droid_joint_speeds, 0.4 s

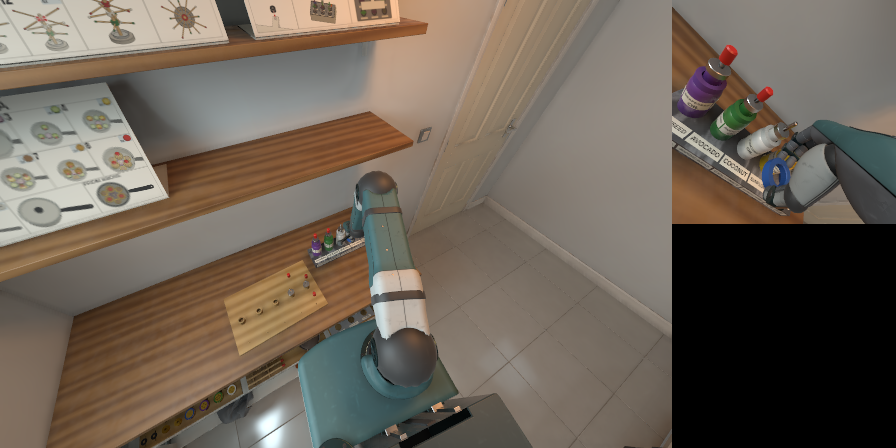R joints 15 67 95 -20 -17, 631 -144 161, 0 -18 -98, 100 -2 0, 38, tips 15 21 124, 21 73 125, 4 74 125. Torso joints 931. Base. Camera 13 147 1059, 61 -21 -76, -33 -94 0

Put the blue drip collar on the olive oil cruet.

[0.21, 0.19, -0.77, 0.58, -0.01, 0.76, 0.000, 0.000, 0.000, 0.000, 0.000, 0.000, 0.000, 0.000, 0.000, 0.000, 0.000, 0.000, 0.000]
